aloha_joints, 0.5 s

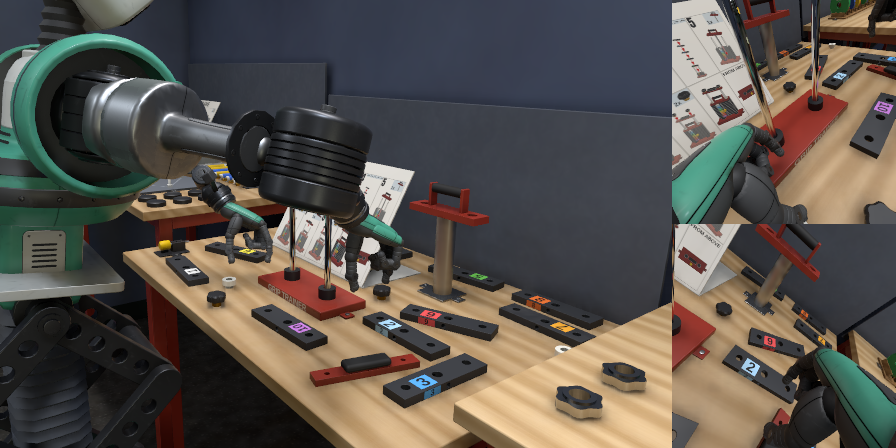R joints 86 71 -97 127 41 -62 72, 463 -215 137, 0 1 -100, 100 -2 0, 34, tips 15 13 124, 15 81 126, 6 43 74, -10 40 66, -21 39 60. L joints 74 74 -96 111 100 -26 3, 433 183 73, -21 -40 -89, -89 45 1, 44, tips 15 -6 124, 15 -87 125, 6 -44 74, -10 -41 65, -21 -39 60. Torso joints 249. Base. Camera -137 -938 483, 57 78 -25, 81 -58 2
[1.293, 1.286, -1.684, 1.934, 1.745, -0.452, 0.057, 0.46, 0.015, -0.006, 0.124, 0.015, -0.087, 0.125, 0.006, -0.044, 0.074, -0.010, -0.041, 0.065, -0.021, -0.039, 0.060, 1.501, 1.238, -1.687, 2.225, 0.721, -1.084, 1.250, 0.36, 0.015, 0.013, 0.124, 0.015, 0.081, 0.126, 0.006, 0.043, 0.074, -0.010, 0.040, 0.066, -0.021, 0.039, 0.060, 0.249, 0.000, 0.000, 0.000]

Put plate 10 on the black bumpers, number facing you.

[1.305, 1.177, -1.697, 2.009, 1.883, -0.739, -0.547, 0.46, 0.015, -0.006, 0.124, 0.015, -0.088, 0.125, 0.006, -0.043, 0.073, -0.010, -0.041, 0.066, -0.021, -0.039, 0.060, 1.509, 1.255, -1.686, 2.228, 0.734, -1.093, 1.208, 0.36, 0.015, 0.013, 0.124, 0.015, 0.081, 0.125, 0.006, 0.043, 0.074, -0.010, 0.040, 0.066, -0.021, 0.039, 0.060, 0.250, 0.000, 0.000, 0.000]
